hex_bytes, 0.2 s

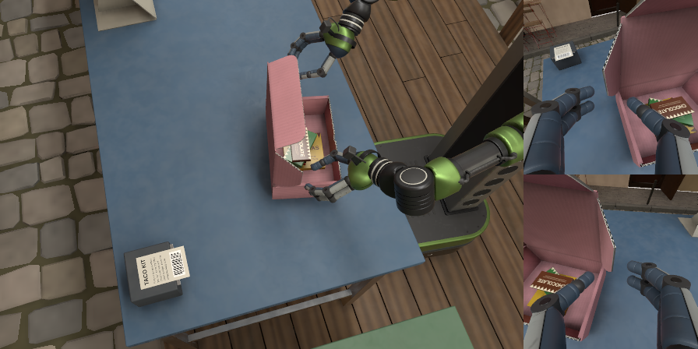R 99 917 749, -80 57 -21, -33 -13 93, 46, tips 0 -32 145, 12 31 147, -12 30 146. L 123 918 424, -83 55 9, 20 15 97, 46, tips 0 32 146, 12 -31 147, -12 -31 146. Base. Camera 1105, 0 90 43, 100 0 0

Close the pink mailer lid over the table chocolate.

8058738068B786965EA318008008008008008008008008007FD7977F576788A9A1A30800800800800800800800800800800800800
